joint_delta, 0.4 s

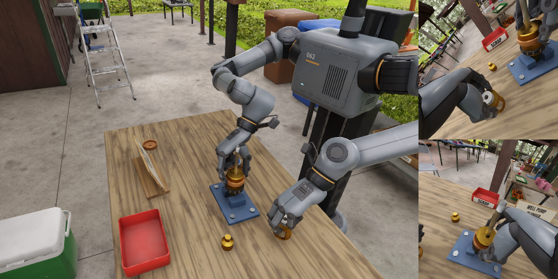R joints 65 28 -52 91 -143 83 -91, 583 95 104, 5 34 -94, 96 -29 -5, 31, tips 15 13 123, 26 79 125, 6 44 64, -13 41 58. L joints 97 91 -123 127 42 -36 78, 548 269 65, -1 0 -100, -100 8 1, 38, tips 16 -20 123, 26 -75 125, 6 -74 124, -14 -42 56. Torso joints 602. Base. Camera 947 519 625, -45 -68 -58, -84 54 1

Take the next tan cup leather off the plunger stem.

R557509541506549556483485t505529494i497470492m500501499r500500500 L502503500504501498499485t503476494i499512498m500512496r500500500 B500500500
